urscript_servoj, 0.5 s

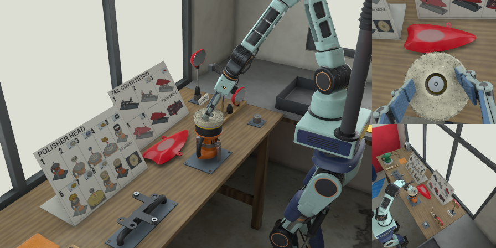R joints 27 23 61 131 108 -26 73, 456 196 242, 43 13 -89, 30 -95 1, 81. Torso joints 415. Base. Camera -304 1548 1093, 47 -72 -51, -84 -54 -1
servoj([0.4628, 0.4018, 1.0676, 2.2907, 1.8903, -0.4601, 1.2825])
rq_move(105)
set_torso([0.415])
set_base([0.000, 0.000, 0.0000])

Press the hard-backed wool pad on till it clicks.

servoj([0.5020, 0.3879, 1.1086, 2.2825, 1.9576, -0.4733, 1.2197])
rq_move(103)
set_base([0.000, 0.000, -0.0001])
